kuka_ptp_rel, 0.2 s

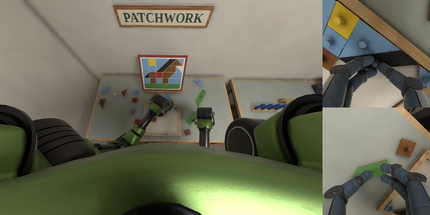R joints 8 -32 131 -24 -77 -132, 282 -280 886, -7 10 -99, -57 81 12, 16, tips 0 -17 145, 12 16 147, -12 15 146. L joints -40 -3 100 13 -67 155, 381 -46 836, -5 12 -99, 46 -88 -13, 2, tips 0 10 145, 12 -12 147, -12 -5 145. Torso joints 695. Base. Head -2 69. Camera 87 -3 1674, 36 -1 -93, -4 -100 0

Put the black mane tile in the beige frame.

R: GRIP(15.7)
L: PTP_REL {A1 0.08, A2 0.03, A3 -0.11, A4 0.05, A5 0.06, A6 -0.11}
L: GRIP(4.2)
L: SET_thumb({thumb_x 0.0, thumb_y 3.9, thumb_z 0.9})
L: SET_index({index_x 0.0, index_y -5.8, index_z 1.4})
L: SET_middle({middle_x 0.0, middle_y -1.9, middle_z 0.0})
